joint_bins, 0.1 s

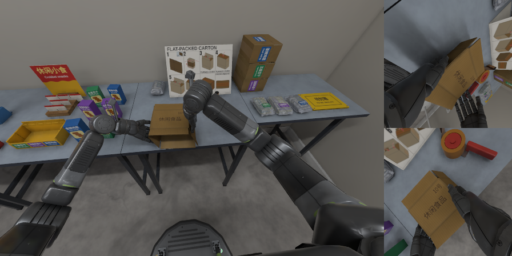R joints 58 16 -51 98 43 -95 143, 529 18 940, 22 76 -61, 33 -65 -69, 29, tips 55 104 74, 26 143 97, 4 151 105, -18 142 101, -40 121 88. L joints 34 29 -25 94 74 -69 113, 535 86 910, 14 -99 -5, -34 -10 94, 30, tips 57 -103 74, 27 -143 97, 5 -153 103, -19 -144 98, -40 -123 85. Torso joints 285. Base. Head -6 46. Camera 95 -7 1373, 66 -7 -75, -11 -99 1

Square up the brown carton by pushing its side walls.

126 134 130 130 131 130 125 76 128 128 128 128 128 128 128 129 126 128 129 126 128 128 128 132 128 127 124 129 124 126 78 128 128 128 128 128 128 128 128 128 128 128 128 128 128 128 129 128 128 128 128 128
